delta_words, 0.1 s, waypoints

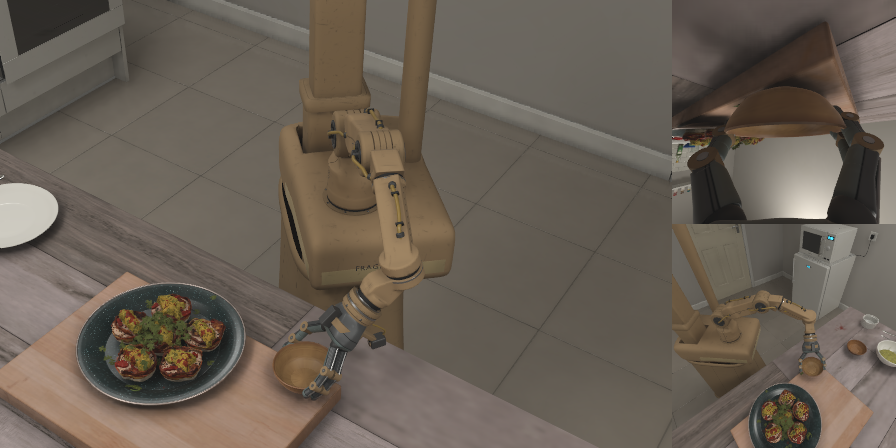R -25 1089 986, -65 71 -26, 37 0 -93, 89, tips 0 -53 122, 10 49 123, -10 52 123. Camera 2050, 2 63 78, 100 -3 0

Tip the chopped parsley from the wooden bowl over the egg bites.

R down 1 tipaway 0 open 3t500498500i500501500m500502500
